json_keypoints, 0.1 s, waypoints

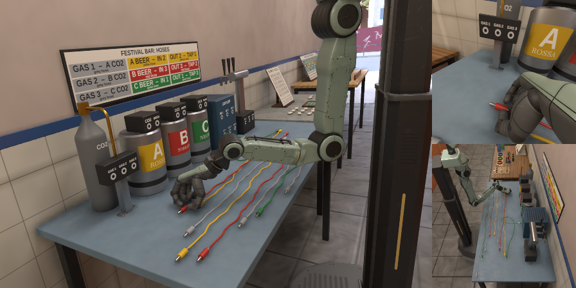R 547 268 805, 14 42 -90, 96 -28 2, 8, tips 22 37 128, 24 76 131, 8 52 89, -13 48 79. Base. Camera 130 1064 1309, 32 -90 -31, -95 -31 -9
{"arm": {"points": [530.6, 217.7, 912.7, 534.0, 271.4, 804.6, 560.5, 263.6, 805.1], "thumb": [22.2, 37.2, 128.4], "index": [23.8, 75.6, 130.5], "middle": [8.0, 52.1, 89.3], "ring": [-13.3, 48.1, 79.4]}, "base": [0.0, 0.0, 0.000]}

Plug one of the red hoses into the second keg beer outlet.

{"arm": {"points": [531.3, 218.8, 906.4, 534.2, 272.9, 798.4, 561.5, 265.1, 799.0], "thumb": [21.4, 37.0, 128.5], "index": [23.8, 75.5, 130.5], "middle": [8.0, 52.2, 89.5], "ring": [-13.1, 48.7, 79.1]}, "base": [-0.2, 0.0, 0.000]}
